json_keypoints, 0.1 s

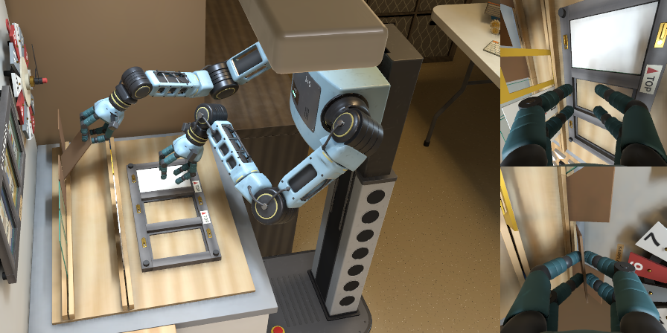R 689 -175 175, 68 0 -73, 73 0 68, 0, tips 19 -10 129, 19 6 129, -19 9 129, -19 -7 129. L 471 -42 111, 51 -1 -86, -86 0 -51, 29, tips 19 23 131, 19 -23 131, -19 -22 131, -19 23 131. Base. Camera 628 1214 1233, -22 -72 -65, -97 24 6
{"right": {"points": [606.8, -174.0, 262.6, 681.3, -174.5, 168.0, 695.9, -174.6, 181.6], "thumb": [18.6, -9.6, 129.2], "index": [18.6, 5.7, 129.1], "middle": [-18.6, 8.5, 128.9], "ring": [-18.6, -6.6, 129.2]}, "left": {"points": [410.0, -41.0, 214.7, 449.3, -42.3, 98.7, 492.0, -42.3, 123.7], "thumb": [18.6, 22.9, 130.8], "index": [18.6, -22.7, 131.2], "middle": [-18.6, -22.4, 131.2], "ring": [-18.6, 23.0, 131.2]}, "base": [0.0, 0.0, 0.000]}

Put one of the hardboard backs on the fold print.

{"right": {"points": [539.3, -174.9, 256.0, 617.4, -175.4, 164.3, 631.5, -175.5, 178.5], "thumb": [18.6, -5.6, 127.6], "index": [18.6, 0.0, 126.4], "middle": [-18.6, 1.7, 125.9], "ring": [-18.6, 1.0, 125.5]}, "left": {"points": [441.6, 8.1, 236.9, 487.1, 7.7, 123.2, 528.2, 7.6, 150.3], "thumb": [18.6, 23.5, 130.8], "index": [18.6, -23.0, 130.9], "middle": [-18.6, -23.6, 131.3], "ring": [-18.6, 23.3, 131.2]}, "base": [-0.1, 0.0, 0.000]}
